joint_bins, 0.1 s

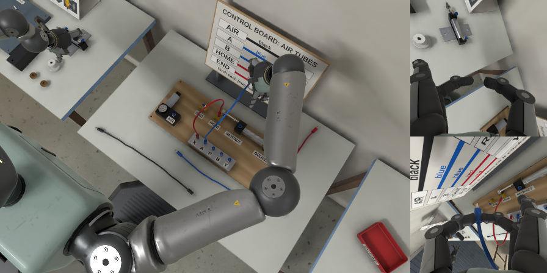R joints 105 37 -106 71 -61 28 -102, 698 -195 319, 19 44 -88, -55 -69 -46, 6, tips 0 -13 128, 23 78 145, 0 11 130, -23 87 141. L joints 77 87 -81 130 -74 -36 -75, 476 466 242, 50 28 -82, 83 -44 36, 17, tips 0 18 129, 23 -95 135, 0 -16 131, -23 -95 135. Torso joints 878. Base. Camera 229 -357 1182, 24 19 -95, 59 -81 -1

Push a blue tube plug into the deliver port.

123 132 128 120 123 134 137 0 128 128 128 128 128 128 128 128 128 128 128 128 128 128 128 128 128 128 128 34 128 128 128 128 128 128 128 128 128 128 128 128 128 128 128 128
